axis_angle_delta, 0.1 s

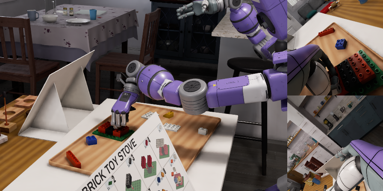R 496 -248 417, 28 94 -21, 94 -31 -12, 96, tips 15 -12 123, 21 106 124, 4 106 125, -13 107 122. L 660 183 33, -1 0 -100, -20 -98 0, 0, tips 18 -38 106, 19 -56 108, 6 -43 74, -10 -40 66. Base. Camera 190 1570 680, 25 -91 -33, -96 -28 3

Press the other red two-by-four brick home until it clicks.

right position: 0.0 0.0 0.0
left position: -0.1 0.1 -0.7; thumb: 0.0 0.0 0.0; index: 0.0 0.0 0.0; middle: 0.0 0.0 0.0; ring: 0.0 0.0 0.0
base: 0.0 0.0 0.0
